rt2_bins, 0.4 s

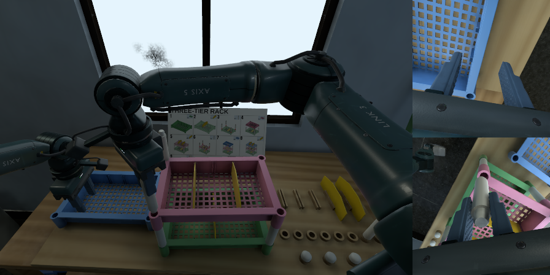R 411 -17 337, -1 0 -100, 93 36 -1, 22. L 583 168 159, 0 0 -100, -92 40 0, 50. Base. Head -22 37. Camera 110 -32 665, 75 -29 -60, -37 -93 0

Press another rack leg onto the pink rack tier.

0 131 130 111 128 128 128 255 128 128 128 128 128 128 139 128 128 128 128 128
